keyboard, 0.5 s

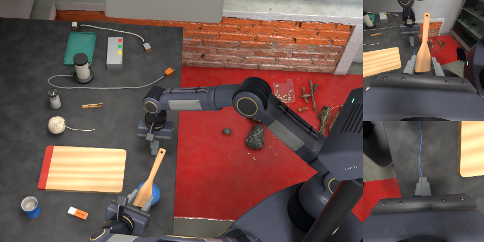R -39 1489 861, -2 97 -24, -100 0 8, 0. L -65 1319 609, 35 47 81, 92 -1 -40, 39. Camera 2309, 3 83 55, 100 -3 0

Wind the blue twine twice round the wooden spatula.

R> r19 L> x10
